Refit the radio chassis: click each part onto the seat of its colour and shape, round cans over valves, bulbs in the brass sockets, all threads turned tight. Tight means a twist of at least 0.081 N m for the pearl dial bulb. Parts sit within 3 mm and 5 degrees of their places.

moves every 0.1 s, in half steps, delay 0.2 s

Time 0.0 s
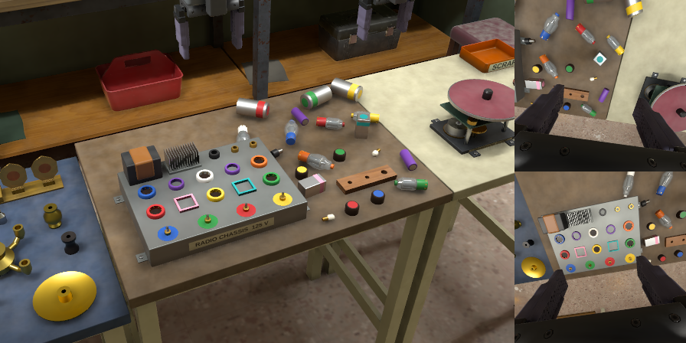C540 R479631497500600500591500542094e435586575 L570648551500600500591500542094e537592635

hold
R496504516 L490502515
R486510545500498500500 L477506536
R477520576500496500500e477536569 L461510564
R470526593500494500500e475538588 L450512582
R466528602500492500500e472534597 L445514589
R466528605500492500500 L443514593
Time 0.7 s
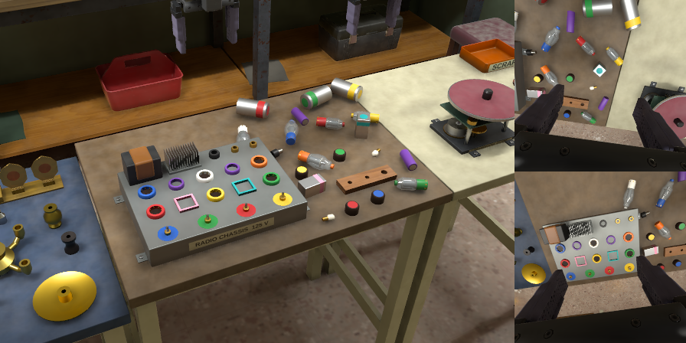C540 R474635511500600500590500544094e430593589 L563649563500600500591500542094e532596649

R467526607502492499500 L441514594
R468526608503490501500 L441514594
R468528608501488502500 L441514594
R467528607500488500500 L441514594
R465528608500490500500 L441514594
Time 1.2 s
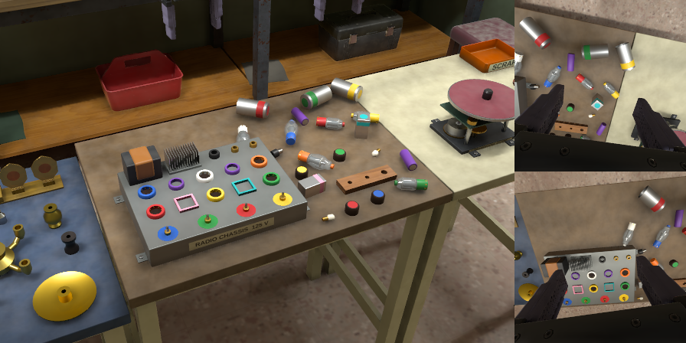C540 R465642541500600500585500553094e418598617 L546653590500600500591500542094e523597677

R467528607500490500500 L443514593
R466526605502490499500 L446512586
R467526607502490499500 L451512579
R467528607500490500500 L459510565
R466528605500490500500 L469508550
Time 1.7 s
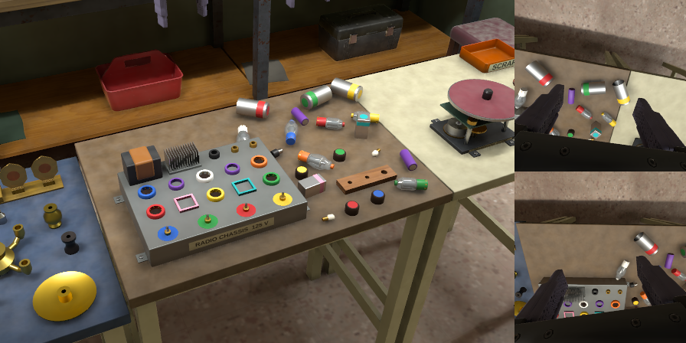C540 R455650572500600500579500561094e397592640 L531657615500600500591500542094e523589704

R467526600500492500500 L480504530
R473522589500494500500
R477518573
R483516558502498499500
R489510536502498499500 L500500500
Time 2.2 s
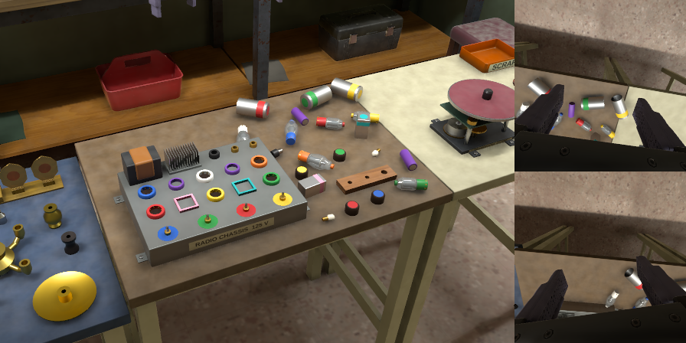C540 R447656598500600499575501566094e367581635 L526658622500600500591500542094e525585711

hold
R501500502
hold
hold
B502499500
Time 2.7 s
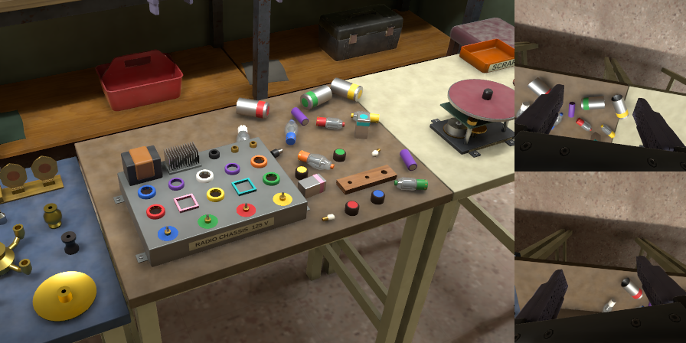C540 R445658603500600500575500567094e363579631 L526658622500600500591500542094e525585711

B507495500
B514489500
B521483501
B528479501
B533475501
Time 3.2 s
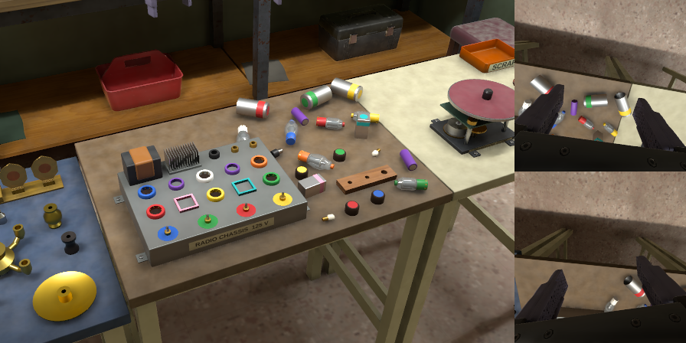C540 R444658596500600500574500567094e361579624 L524658615500600500591500542094e523585704

B538471501
B543467501
B547464501
B550461501
B552460501
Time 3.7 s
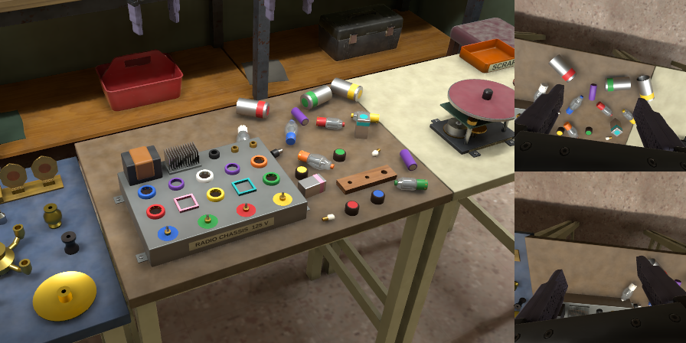C540 R438658568500600500574500567094e355579596 L518658588500600500591500542094e517585677

B554459501
B554459501
B553459501
B552460501
B550462501
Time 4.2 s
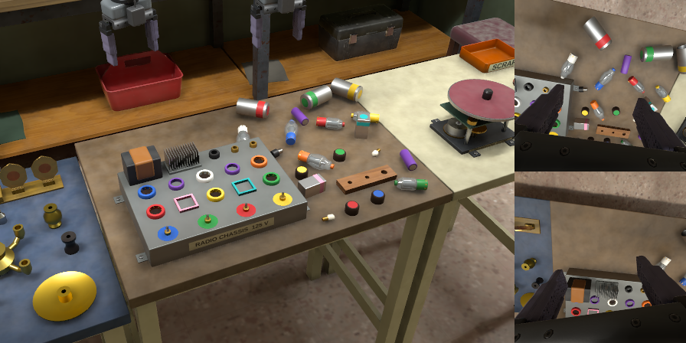C540 R430658531500600500574500567094e347579559 L510658551500600500590500543094e509585640

B546465501
B542468501
B538471501
B533475501
B526480500
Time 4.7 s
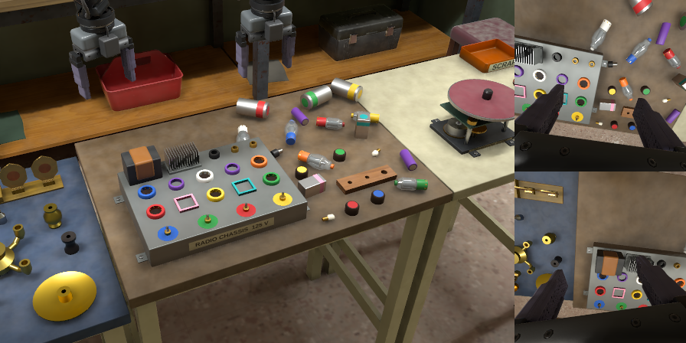C540 R424658500500600500574500568094e341579528 L504658520500600500590500543094e502585609

B520485500
B514490500
B507495500
hold
hold
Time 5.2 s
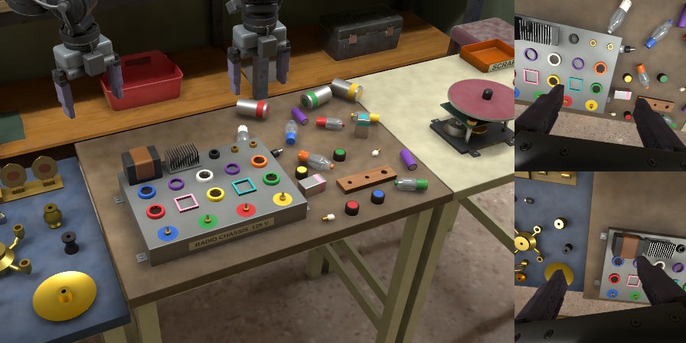C540 R421658487500600500574500568094e338579515 L501658508500600500590500543094e500585597

hold
hold
R500502500 L500502500
R500512500e500512500 L500512500e500512500
R500526500e501528502 L500526500e500528500
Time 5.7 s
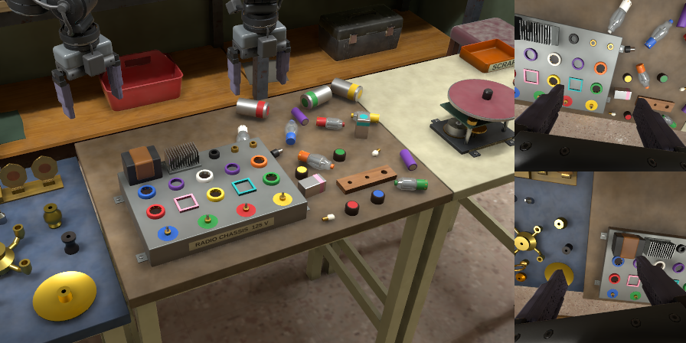C540 R421658488500600500574500568094e338579515 L501658508500600500590500543094e499585597

R500540500e500540500 L500540500e500540500
R500548500e501542497 L500548500e499542498
R500550500e500542496 L500550500e499542498
R500544500e501540497 L500544500e500540500
R500532500e500538504 L500532500e503538501
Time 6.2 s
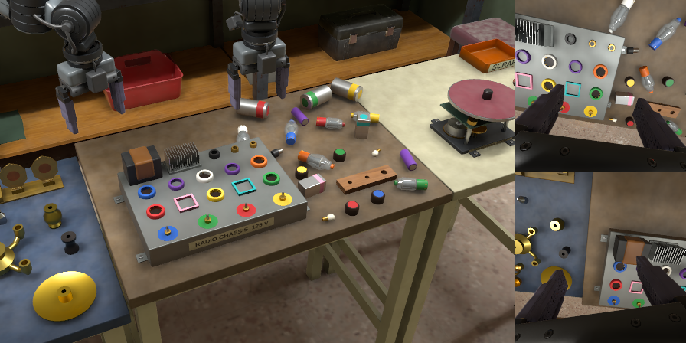C540 R421669488500600500574500568094e338589515 L501669508500600500590500543094e499595597

R500514500e499528507 L500514500e504528503
Re500510504
hold
hold
hold
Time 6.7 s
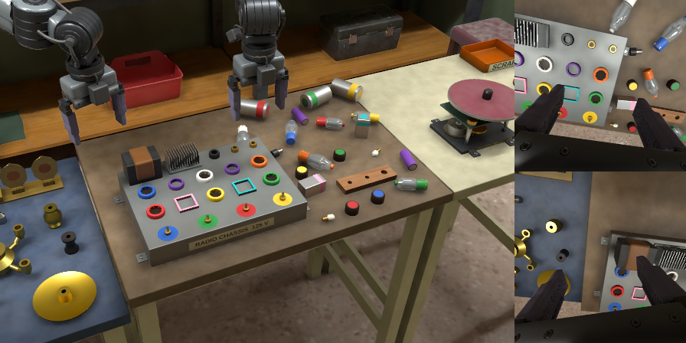C540 R421673488500600500574500568094e338595516 L501673508500600500590500543094e500601597

hold
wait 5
L524504514500504500460
L550506532500508500460e441488512
L570512548500512500460e420486504
R500500500 L587518557500516500500e414492489
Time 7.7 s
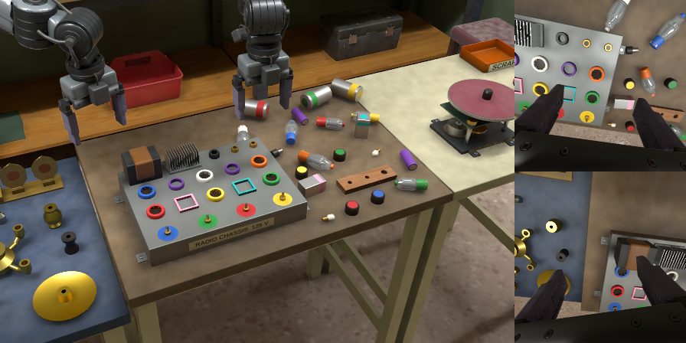C540 R421673488500600500574500568094e338595515 L507674512500600500592500540094e492600598

L595524564500518500460
L613534584500522500472
L614542602502524503500
L596540586502524503500
L592538563500524500500
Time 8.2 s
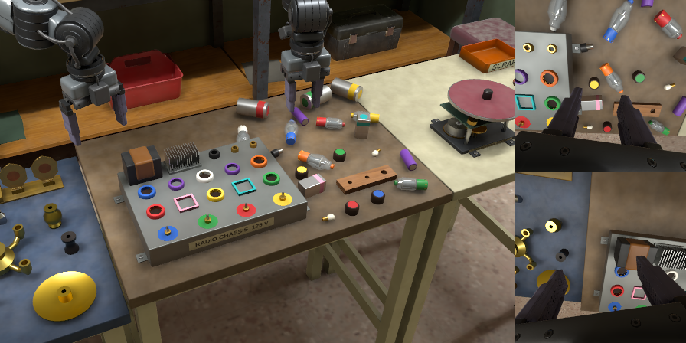C540 R421673488500600500574500568094e338595515 L532681528500600500597500525049e474601588

L595538559501522497500
L591540561502522499500
L588542559500524500500
L580540549499522498500
L565538544502520499500
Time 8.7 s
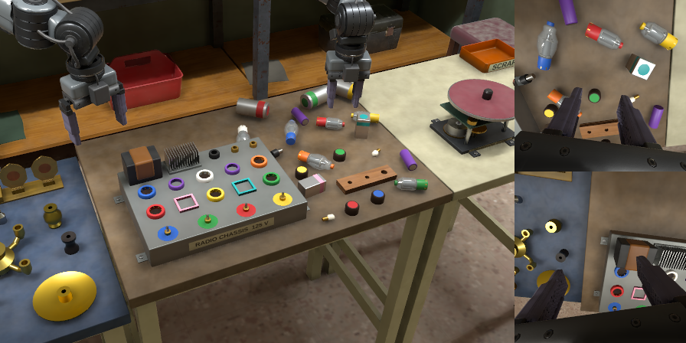C540 R421673488500600500574500568094e338595515 L557693545499600500600501503049e490606585

L547534531500518500500
L531528519499516498500
L515516510
hold
L499500498500500500500
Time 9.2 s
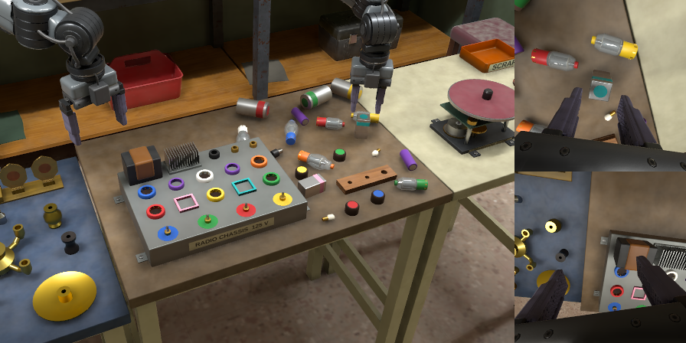C540 R421673488500600500574500568094e338595515 L569701553500600500599500488049e504605590

hold
L500502500
L498516501
L497532499500498500500
L498540501
L500540500
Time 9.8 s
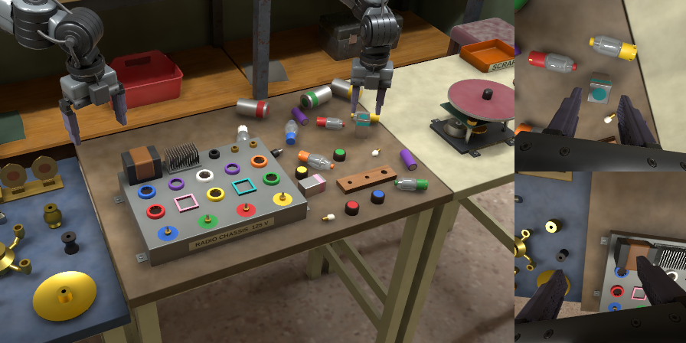C540 R421673488500600500574500568094e338595515 L569703553500600500599500488049e505605590

L500534500
L500526500
L499514498
hold
L500500500
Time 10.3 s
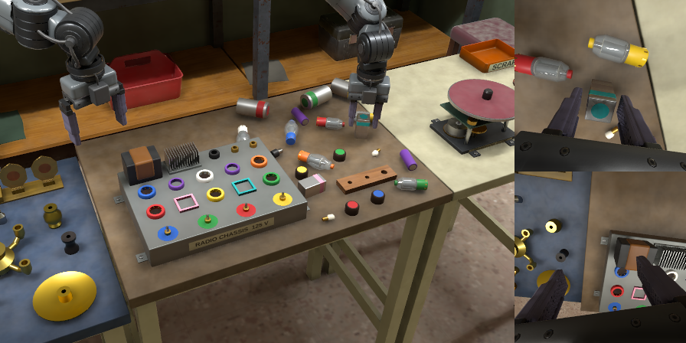C540 R421673488500600500574500568094e338595515 L568713553500600500599500488049e508605588

L500500500500500500460
L498500501500500500460
L500500500500500500460
L500500500
L500500500500500500460
hold
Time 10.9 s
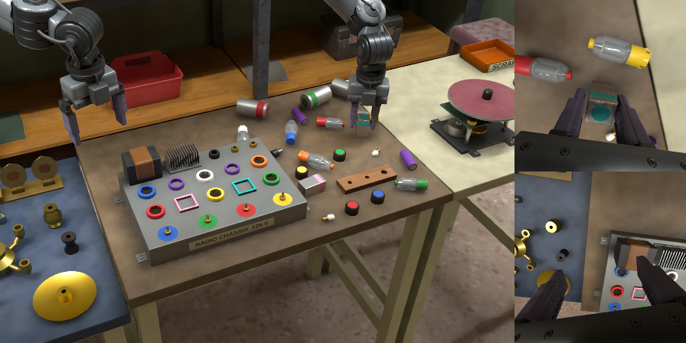C540 R421673488500600500574500568094e338595515 L568713553500600500599500488035e508605588

hold
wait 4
L485484485500494500500
L467468470500488500500
L443466447500484500500
L424470430500482500500
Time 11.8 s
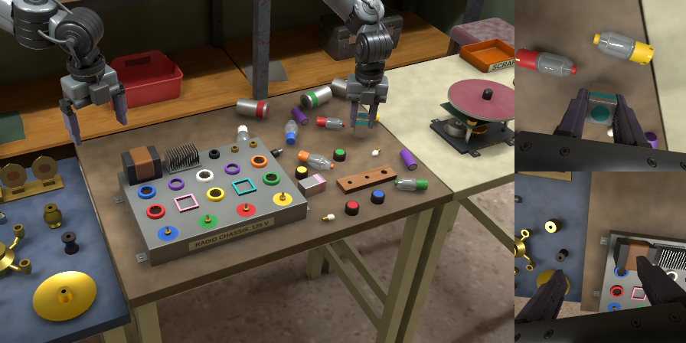C540 R421673488500600500574500568094e338595515 L565709550500600500600500493035e504606588

L415474421500482500500
L412476421500484500500
L411476419500484500500
L412478416500484500500
L410480417500484500500
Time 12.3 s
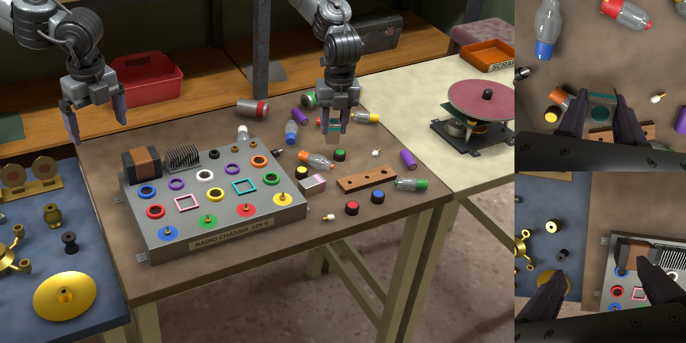C540 R421673488500600500574500568094e338595515 L542702529500600500600500510035e488605587

L411482419498486501500
L411484419498486501500
L412484416500484500500
L412486416500484500500
L411490419499484503500
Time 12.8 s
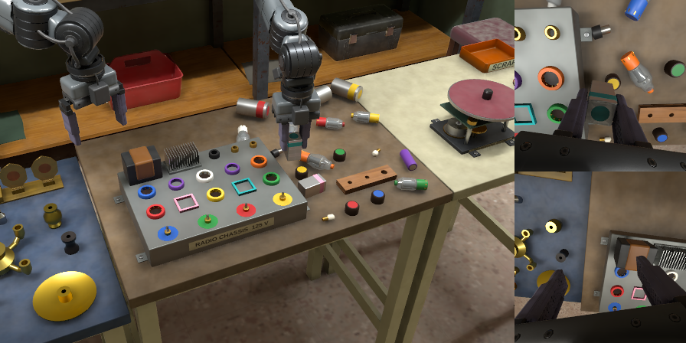C540 R421673488500600500574500568094e338595515 L517697506500600500597500525035e491607585

L418494427501484502500
L429498434500484500500
L450508452500486500500
L468514472498490501500
L484510488498494501500
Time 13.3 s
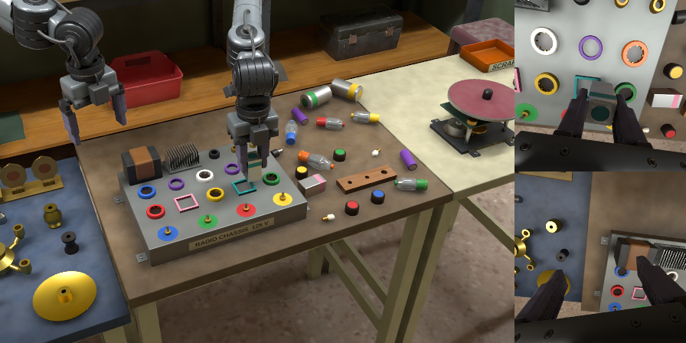C540 R421673488500600500574500568094e338595515 L497696487500600501592500539035e496611572

L496504497
hold
hold
hold
L501502502
L501508502
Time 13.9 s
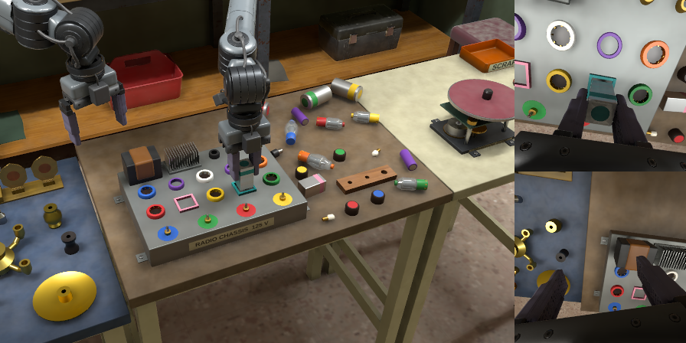C540 R421673488500600500574500568094e338595515 L495697485500600500591500542035e495612570

L500512500
L499514498
L500516500
L500510500
hold
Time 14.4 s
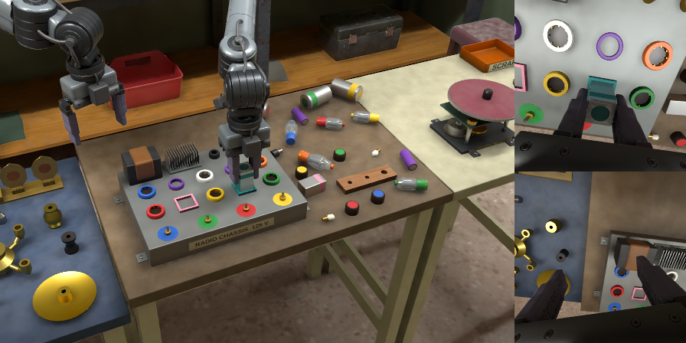C540 R421673488500600500574500568094e338595515 L495700485500600500591500542035e494612569

hold
L502520499
L502528499
L502532499
hold
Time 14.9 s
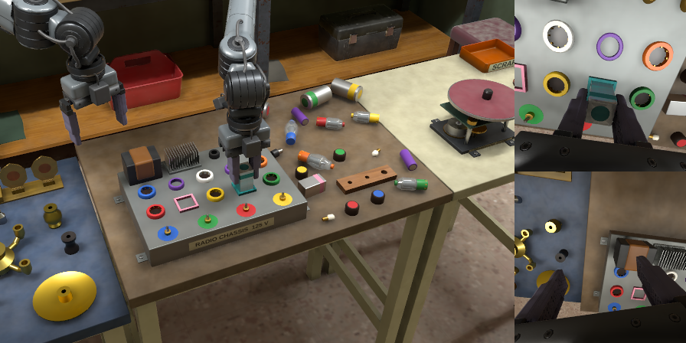C540 R421674488500600500574500568094e338595515 L495700485500600500591500542035e494612569

L502524499
L502514499
L502506499
L502500499
L502498499
hold
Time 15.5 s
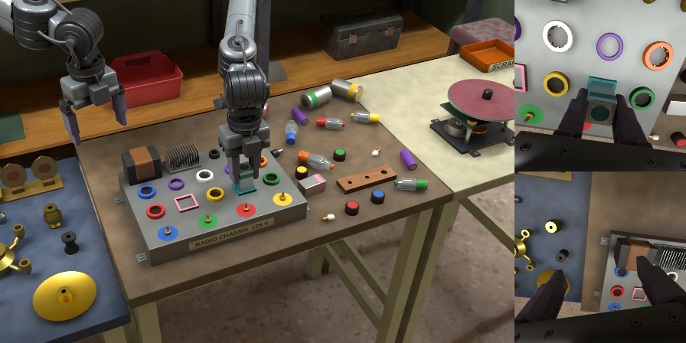C540 R421674488500600500574500568094e338595515 L495700485500600500591500542035e494612569

hold
L502498499502500499513
hold
hold
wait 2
L498500501500500500500
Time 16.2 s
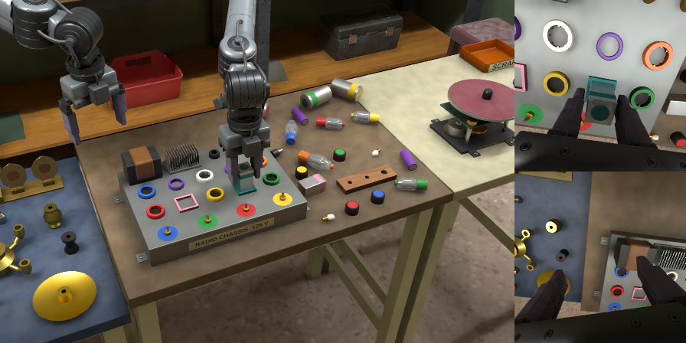C540 R421673488500600500574500568094e338595515 L495700485500600500591500542048e494612569

L500484500
L503454501
L520434503
L551426506
L584442506
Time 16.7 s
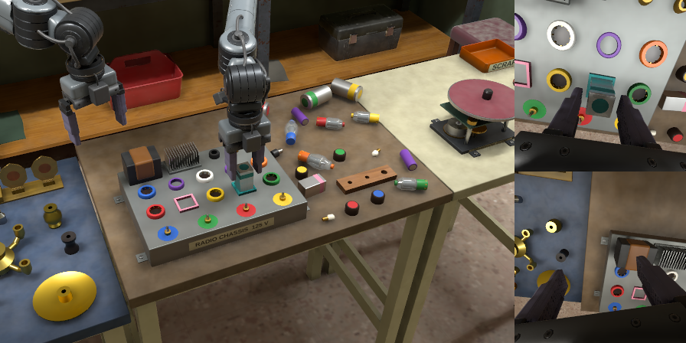C540 R421673488500600500574500568094e338595515 L495693485500600500591500542048e497611572

L608478509
L618510510
L620528511
L619536509
L617542508
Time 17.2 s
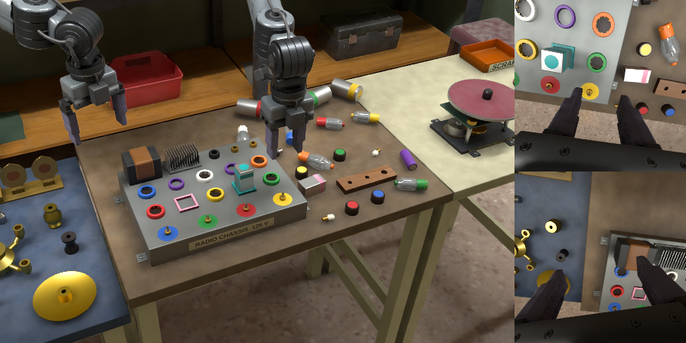C540 R421673488500600500574500568094e338595515 L522685487500600500591500542048e492612569

L615548509
L612554508
L605554508
L596552508
L577548507
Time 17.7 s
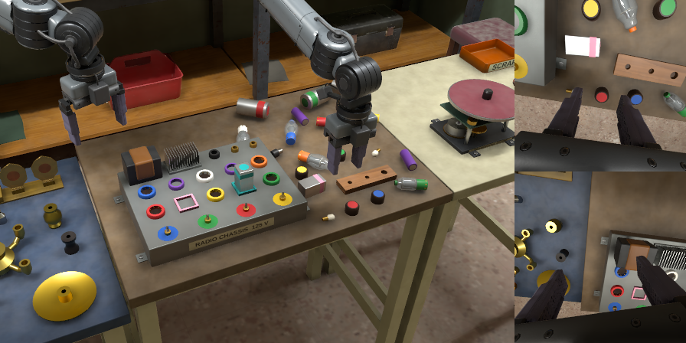C540 R421673488500600500574500568094e338595515 L554699490499600500591500542048e501614553

L553540505
L529526502
L512512500
hold
hold
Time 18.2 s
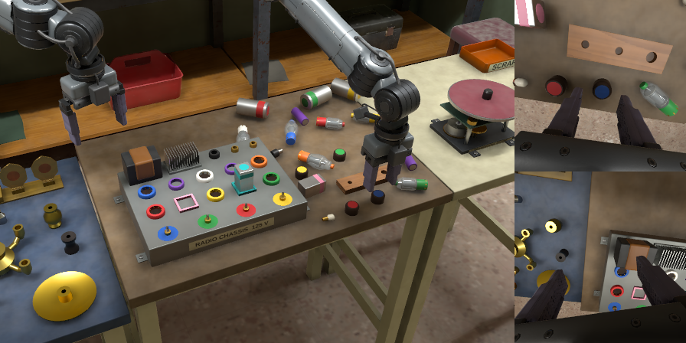C540 R421673488500600500574500568094e338595515 L570709491500600500591500542048e511613546

hold
L498514501
L498528501
L498534501
L500534500
L500530500
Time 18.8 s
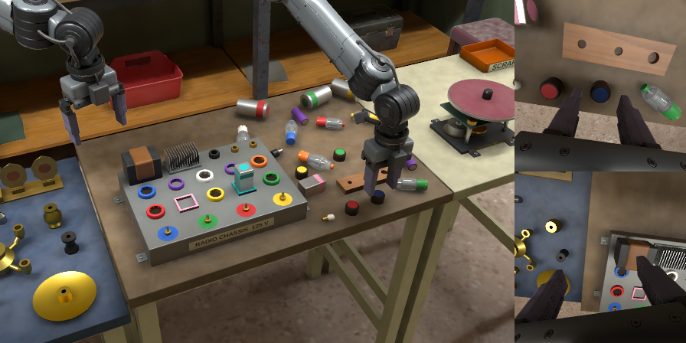C540 R421673488500600500574500568094e338595515 L570713491500600500591500542048e513612545

L501522502
L501510502
hold
L500500500
L500502500500500500460
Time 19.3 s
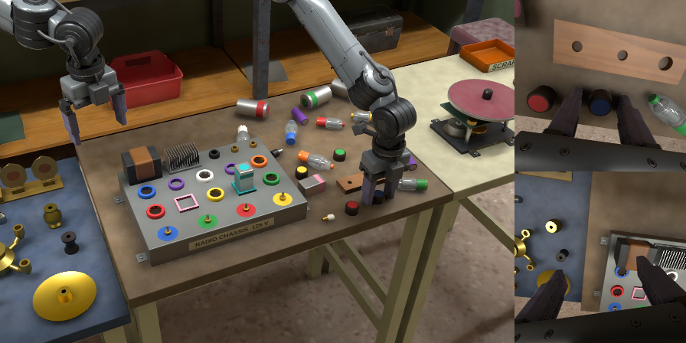C540 R421673488500600500574500568094e338595515 L570719491500600500591500542048e516612542

L500500500500500500460
L500500500500500500460
hold
L500500500500500500463
hold
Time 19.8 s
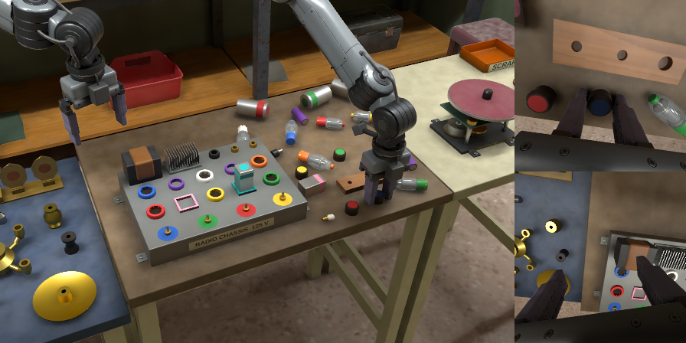C540 R421673488500600500574500568094e338595515 L570719492500600500591500542030e516612542

hold
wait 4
L499500498e517498514
Le533496523
Le537494521
Le537490516
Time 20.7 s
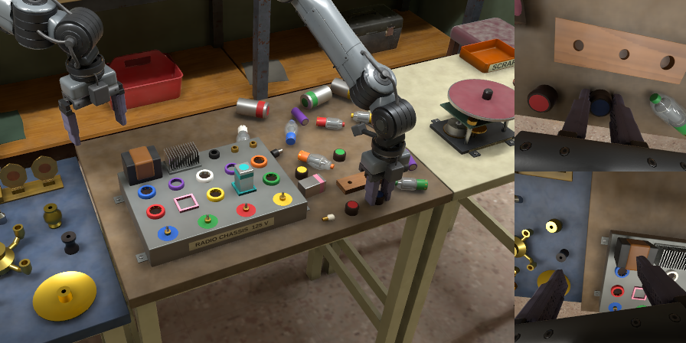C540 R421673488500600500574500568094e338595515 L570719491500600501591499542029e520611545

Le539488513
Le542486509
Le542486506
L500496500e538486506
L489476497e514494522
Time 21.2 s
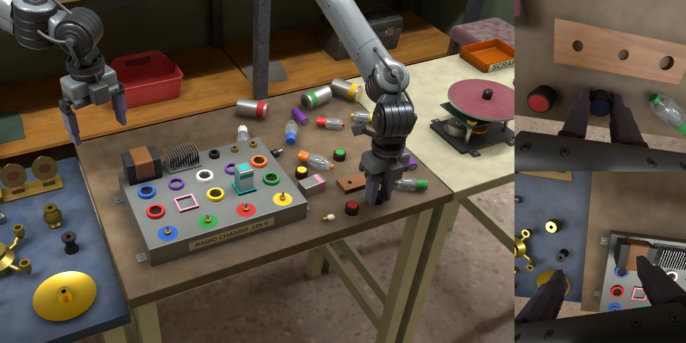C540 R421673488500600500574500568094e338595515 L569719491500600500591500542029e531608548

L474456490
L440452478
L413452466
L396458462
L392464462
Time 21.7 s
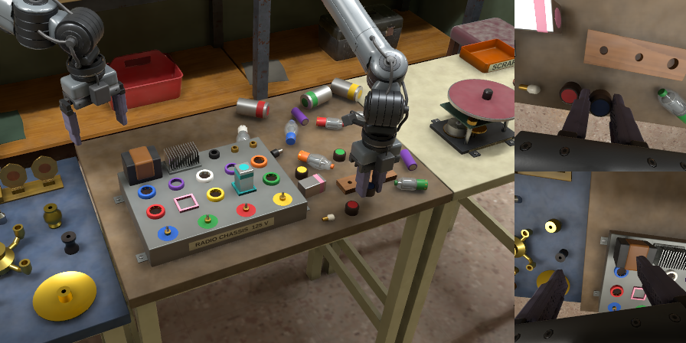C540 R421673488500600500574500568094e338595515 L557709487500600500591500542029e526610556

L391470460
L391474460
L391476460
L390478458
L390480458
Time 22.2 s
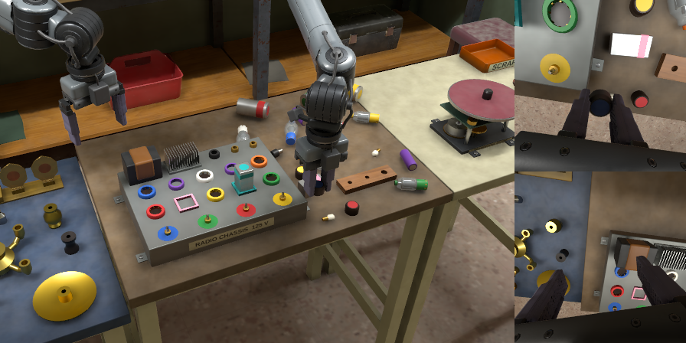C540 R421673488500600500574500568094e338595515 L527700476500600500591500542029e514613557

L392480457
L390482458
L390486458
L388490459
L388490459
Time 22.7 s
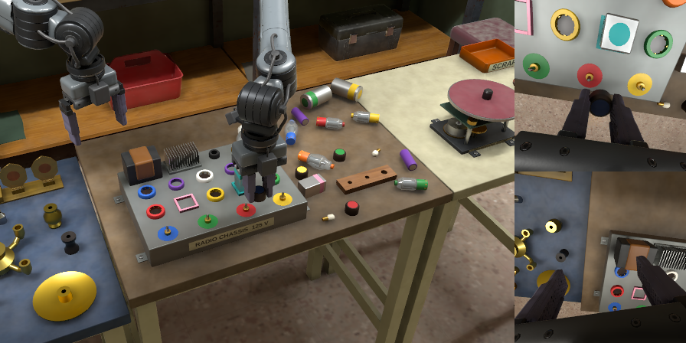C540 R421673488500600500574500568094e338595515 L496695464500600500591500542029e507614549

L391494460
L391500460
L400508464
L414514468
L445526480e479484450
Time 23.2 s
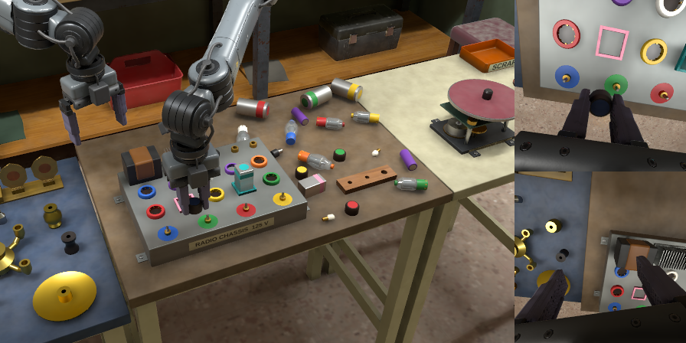C540 R421673488500600500574500568094e338595515 L466695453500600501591500542029e497612533

L474532490
L494522497
hold
hold
hold
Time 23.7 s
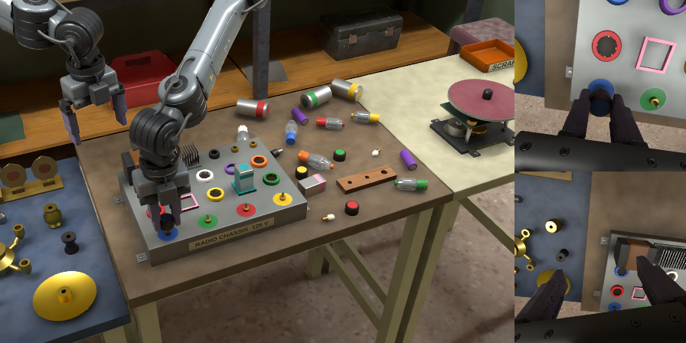C540 R421673488500600500574500568094e338595515 L458700450500600500591500542029e493609525

hold
L500502500e510500492
Le517498486
Le518494483
Le515492482
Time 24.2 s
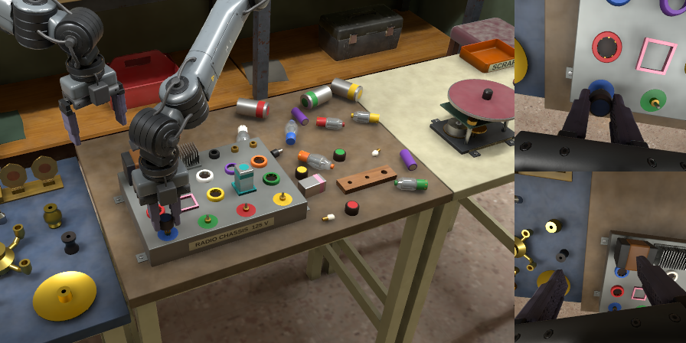C540 R421674488500600500574500568094e338595515 L458701450500600500591500542029e495609523

L500502500
L500504500
L498506501
L500510500
L500516500
